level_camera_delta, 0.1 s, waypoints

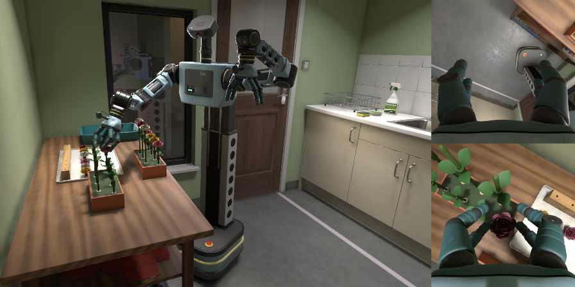R -472 394 1211, -30 85 -43, -82 0 57, 43, tips 19 -30 131, 19 29 131, -19 31 131, -19 -31 131. L 116 160 1135, 0 100 0, -82 0 57, 112, tips 19 66 131, 19 -66 131, -19 -66 131, -19 66 131. Base. Camera 578, 1 29 96, 100 -3 0

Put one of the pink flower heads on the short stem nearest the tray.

R500492500500500500506t500498500i500504500m500502500r500498500 L500500500500500500500 B500499500
